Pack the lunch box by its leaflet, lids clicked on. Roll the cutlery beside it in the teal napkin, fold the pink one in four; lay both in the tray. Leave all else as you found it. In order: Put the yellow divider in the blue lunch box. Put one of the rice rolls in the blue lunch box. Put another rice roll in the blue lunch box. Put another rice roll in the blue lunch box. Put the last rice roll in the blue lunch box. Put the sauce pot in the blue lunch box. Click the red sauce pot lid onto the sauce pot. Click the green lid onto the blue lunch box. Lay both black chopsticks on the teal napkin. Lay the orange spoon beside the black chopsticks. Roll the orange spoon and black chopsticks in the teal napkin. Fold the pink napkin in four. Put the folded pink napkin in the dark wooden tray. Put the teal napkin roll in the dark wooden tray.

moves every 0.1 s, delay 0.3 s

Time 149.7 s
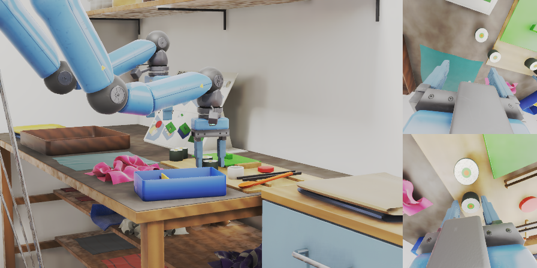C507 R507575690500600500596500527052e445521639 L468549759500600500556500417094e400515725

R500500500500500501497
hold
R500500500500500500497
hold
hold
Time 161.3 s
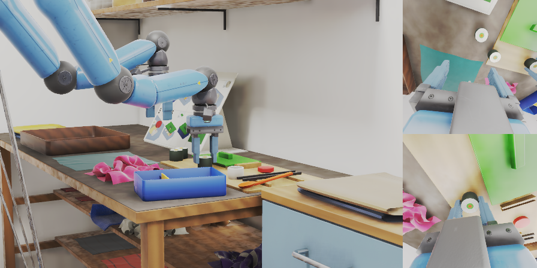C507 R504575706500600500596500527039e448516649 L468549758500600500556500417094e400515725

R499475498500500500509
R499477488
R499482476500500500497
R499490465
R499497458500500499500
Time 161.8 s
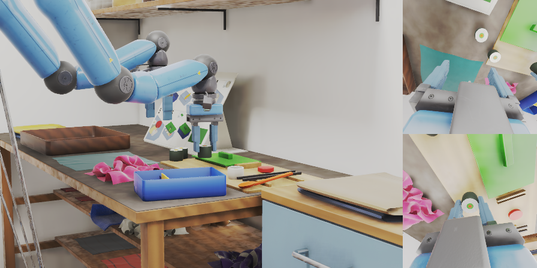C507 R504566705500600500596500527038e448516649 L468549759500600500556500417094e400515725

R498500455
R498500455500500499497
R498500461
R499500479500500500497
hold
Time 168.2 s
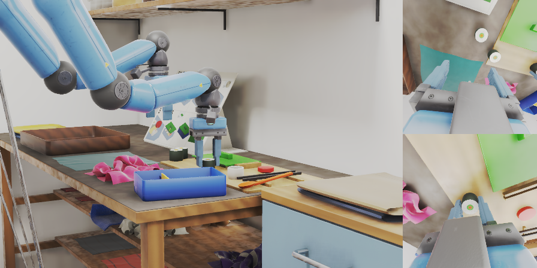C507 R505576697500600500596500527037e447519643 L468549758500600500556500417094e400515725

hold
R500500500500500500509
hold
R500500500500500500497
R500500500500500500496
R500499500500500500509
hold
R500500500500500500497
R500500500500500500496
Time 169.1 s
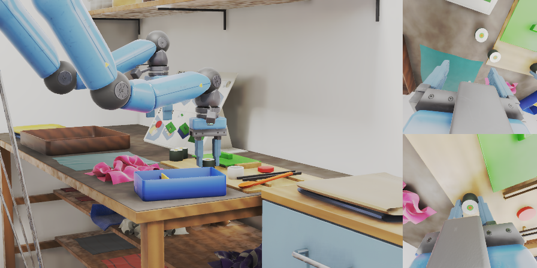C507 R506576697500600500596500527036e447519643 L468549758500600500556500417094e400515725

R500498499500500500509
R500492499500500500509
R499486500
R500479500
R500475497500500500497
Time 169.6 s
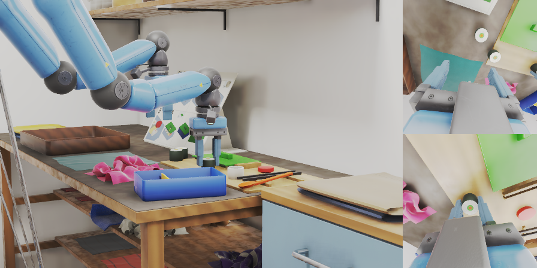C507 R506575697500600500596500527036e447519643 L468549759500600500556500417094e400515725

R499476488
R497482478500500499500
R497491469500500499509
R497497463500500499500
R497500460501500499497
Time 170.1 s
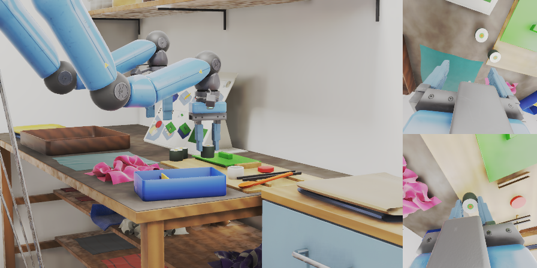C507 R505564693500600500596500527035e447520642 L468549759500600500556500417094e400515725

R497500460
R497500461500500499500
R497500461
R496500461500500499500
R496500461500500499497
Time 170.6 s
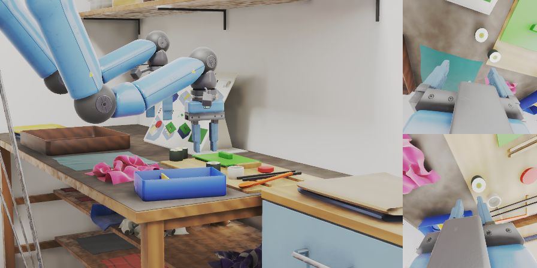C507 R503562672502600501596498527034e439526630 L468549758500600500556500417094e400515725

R497500460
R497501465500500499497
R498501481
R500500495499500500497
hold
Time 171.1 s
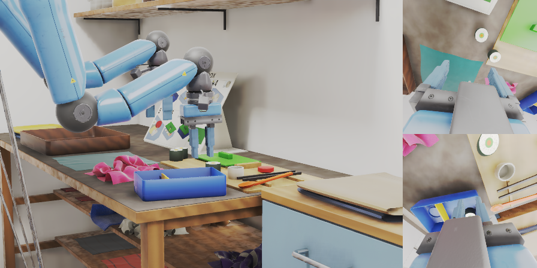C507 R502562651504600502596496527025e431530620 L468549758500600500556500417094e400515725

R500500501499500500497
R500500501500500500500
R500500499500500500497
R500499499
R500499500500500500497
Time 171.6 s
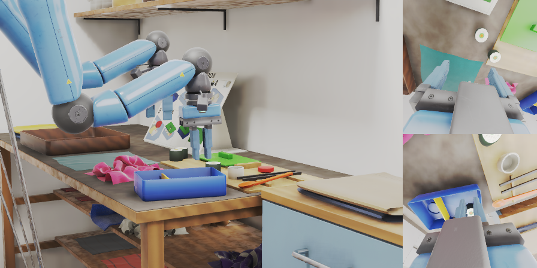C507 R501562648504600501596495527019e429530618 L468549759500600500556500417094e400515725

hold
R500500500500500500497
hold
R499500500500500500497
hold
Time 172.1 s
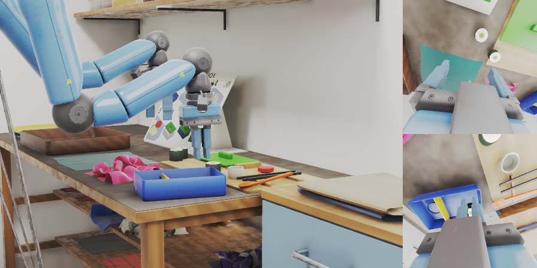C507 R501562648504600501596496527010e429530618 L468549758500600500556500417094e400515725

R500500500500500500519
R501500505
R502500511500500500526
R504501519500500501500
R505502524500500501514
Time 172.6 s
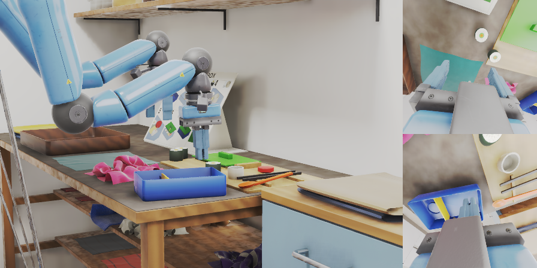C507 R501563648504600501596496527004e429530618 L468549758500600500556500417094e400515725

R505502526500500501500
R505501527500500501507
R505501527
R505502526500500501506
R506502526
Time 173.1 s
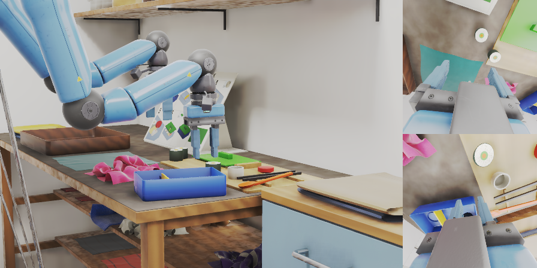C507 R504563660503600501596497527042e434529623 L468549759500600500556500417094e400515725

R506502526500500501508
R505503526
R505504526500500501497
R504510520
R502516512
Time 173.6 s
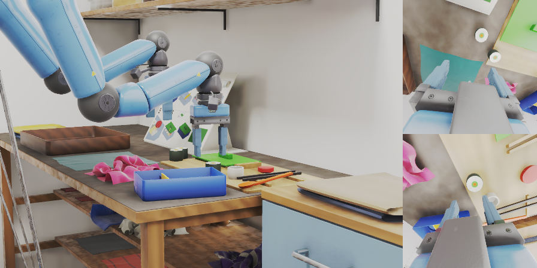C507 R507565676501600500596499527057e443524632 L468549758500600500556500417094e400515725

R500520505500500500496
R500520501
R500517499500500500497
R500512499
R500506500500500499497
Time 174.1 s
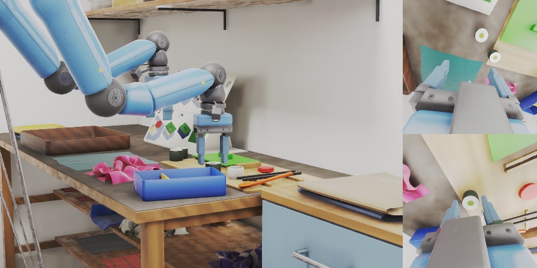C507 R509573682500600500596500527053e445523635 L468549759500600500556500417094e400515725

R500502500
hold
hold
R500500500500500500497
hold
R500499500500500500497
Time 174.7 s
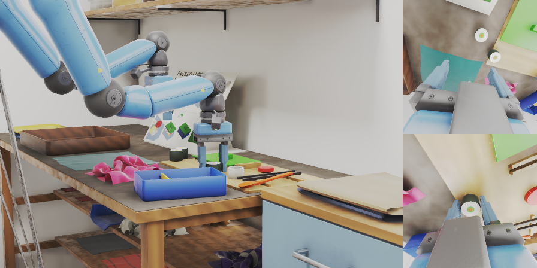C507 R509577682500600500596500527047e444523635 L468549759500600500556500417094e400515725

hold
R500499500501500500497
hold
R499500499500500500500
hold
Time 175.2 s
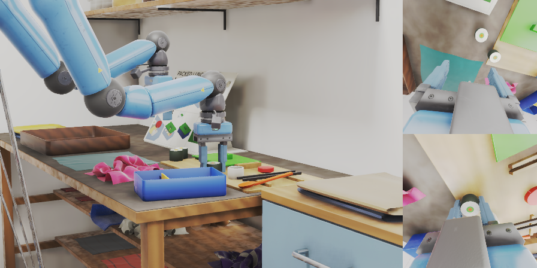C507 R509577682500600500596500527041e444523635 L468549759500600500556500417094e400515725

R500500500
hold
R500500500500500500497
R500500500500500500496
R500500500500500500509
hold
R500500500500500500509
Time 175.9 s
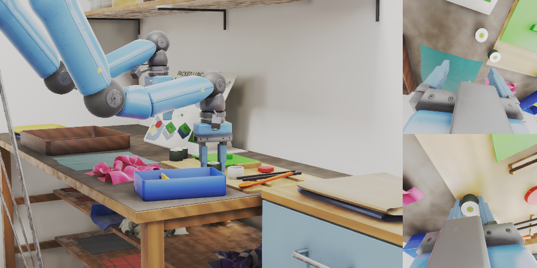C507 R509577682500600500596500527038e444523635 L468549758500600500556500417094e400515725

R500500500500500500509
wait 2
R500499500
R500498500
R500497500
R500496500
R499496500
R499496500
R500496500
R500496500
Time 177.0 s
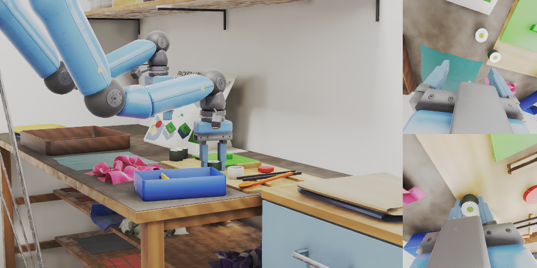C507 R509576682500600500596500527038e444523635 L468549759500600500556500417094e400515725

R500497500
R500498500
hold
hold
hold
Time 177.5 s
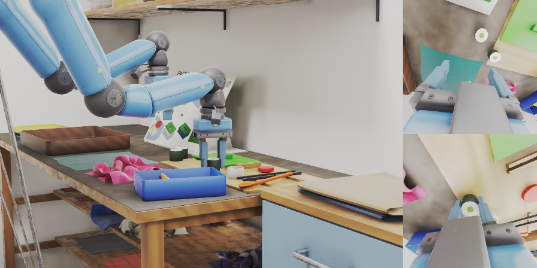C507 R509575682500600500596500527037e444523635 L468549759500600500556500417094e400515725

R500495499
R500489499
R499484500
R499482499
R498483492
R497486484
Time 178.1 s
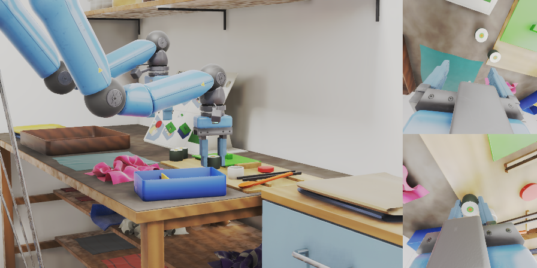C507 R509572682500600500596500527037e445523635 L468549759500600500556500417094e400515725

R495492478
R494498475
R494500473
R494500473
R494500473
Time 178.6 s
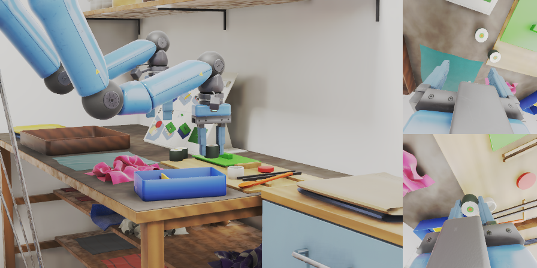C507 R507565676500600500596500527037e443524632 L468549759500600500556500417094e400515725

R494500473500500499500
R494500473
R494500473
R494499473
R494500474
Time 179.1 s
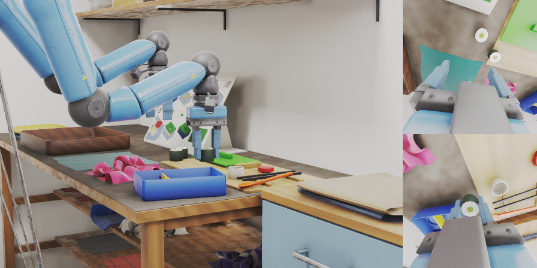C507 R504565661501600501596499527037e436528624 L468549759500600500556500417094e400515725

R495505478
R496510482
R498513490
R499514496499500501500
R500512499
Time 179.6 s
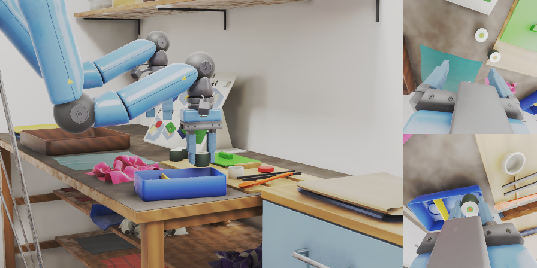C507 R501566647501600501596499527037e429530618 L468549758500600500556500417094e400515725

R500508500
hold
hold
hold
R500500500
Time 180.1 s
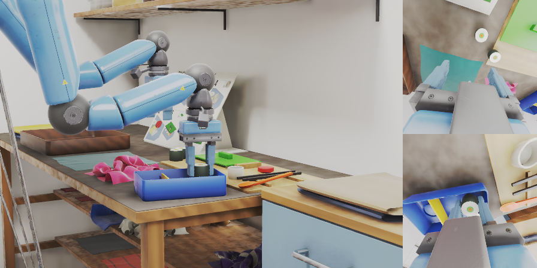C507 R500572644500600500596500527037e427531617 L468549759500600500556500417094e400515725

hold
R500503500
R500506500
R500509500
R500511500
R499510500
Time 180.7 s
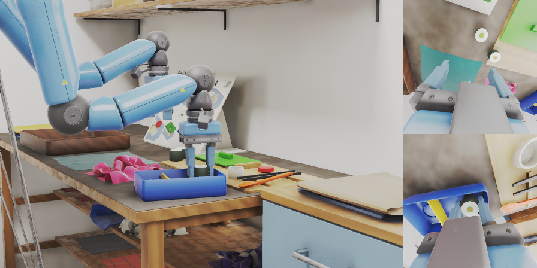C507 R500573644500600500596500527037e427531617 L468549759500600500556500417094e400515725

R500507500
hold
hold
hold
R499500500
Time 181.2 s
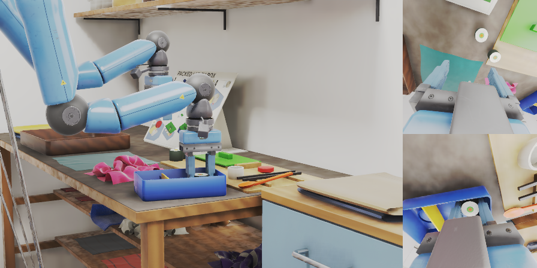C507 R500578644500600500596500527037e426531617 L468549758500600500556500417094e400515725

R499500500500500500510
R500500500500500500506
hold
hold
hold
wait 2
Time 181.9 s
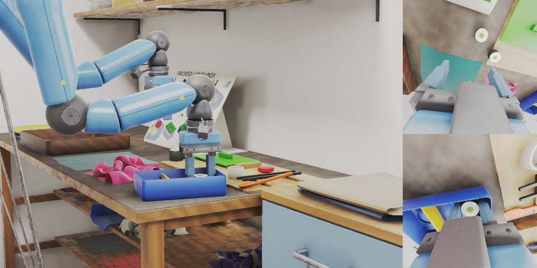C507 R500579644500600500596500527046e426531617 L468549758500600500556500417094e400515725

hold
hold
hold
R500494500
R500487500
R499481500
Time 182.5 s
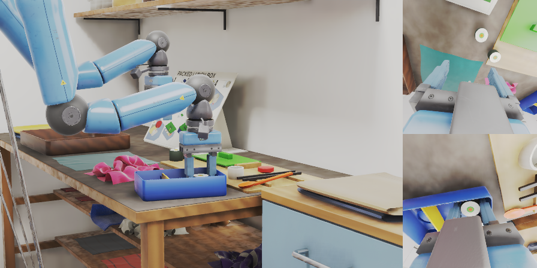C507 R500579644500600500596500527043e426531617 L468549758500600500556500417094e400515725

R500478500
R502477497500501500500
R505478491500502500503
R513485478500505500500
R519494466500509501505
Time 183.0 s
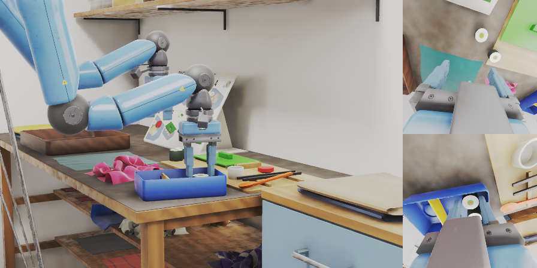C507 R500571644500600500596500527043e427531617 L468549758500600500556500417094e400515725

R522498460500510501500
R523498460500510500500
R523497460500510499500
R522497461499510500504
R522498461499510500500
